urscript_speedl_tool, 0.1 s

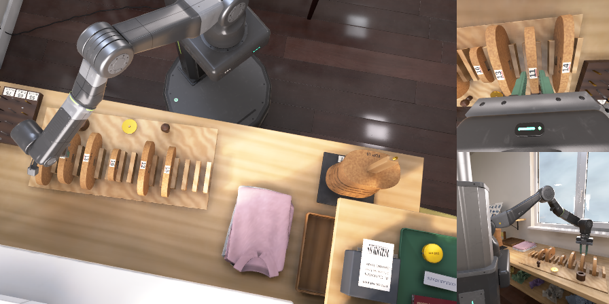R -549 1335 288, 0 100 0, -99 0 13, 26. Base. Camera 1478, 1 98 21, 100 -1 0

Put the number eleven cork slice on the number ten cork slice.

speedl(in_tool([0.003, 0.000, 0.084, 0.00, 0.00, 0.00]), a=5)
rq_move(195)
set_base([0.000, 0.000, 0.00])
